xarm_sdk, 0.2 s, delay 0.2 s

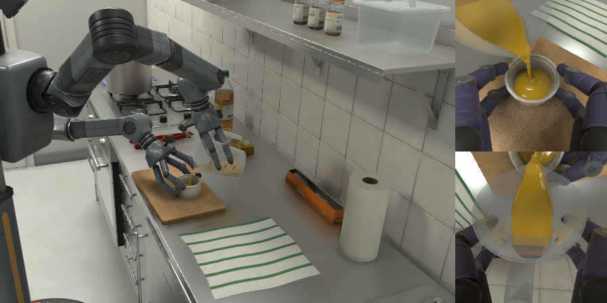R 350 -600 147, 12 -33 -94, 81 58 -10, 106, tips 22 -64 177, 22 61 176, -22 56 176, -22 -59 176. L 291 -505 52, -7 -79 -61, -100 9 0, 79, tips 22 51 176, 22 -47 176, -22 -45 176, -22 48 176. Camera -1006 -1145 837, 85 32 -42, 37 -93 3
right.set_servo_cartesian([349.9, -599.7, 147.4, -173.8, 19.4, 128.0])
right.set_gripper_position(595)
right.move_thumb(22.2, -64.5, 176.6)
right.move_index(22.1, 60.6, 176.2)
right.move_middle(-22.1, 55.8, 176.5)
right.move_ring(-22.1, -58.5, 176.2)
left.set_servo_cartesian([291.2, -505.2, 51.6, 179.6, -52.2, -94.7])
left.set_gripper_position(446)
left.move_thumb(22.3, 51.4, 175.8)
left.move_index(22.1, -47.2, 176.0)
left.move_middle(-22.1, -44.5, 175.8)
left.move_ring(-22.1, 47.9, 175.7)

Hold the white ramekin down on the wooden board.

right.set_servo_cartesian([350.1, -600.1, 147.8, -173.8, 19.4, 128.0])
right.set_gripper_position(512)
right.move_thumb(22.1, -52.6, 177.2)
right.move_index(22.1, 38.4, 175.8)
right.move_middle(-22.1, 38.6, 176.0)
right.move_ring(-22.1, -38.4, 175.5)
left.set_servo_cartesian([291.2, -505.2, 46.2, 179.8, -51.9, -94.9])
left.set_gripper_position(365)
left.move_thumb(22.1, 38.8, 174.8)
left.move_index(22.1, -23.8, 172.2)
left.move_middle(-22.1, -22.2, 172.0)
left.move_ring(-22.1, 22.9, 171.7)
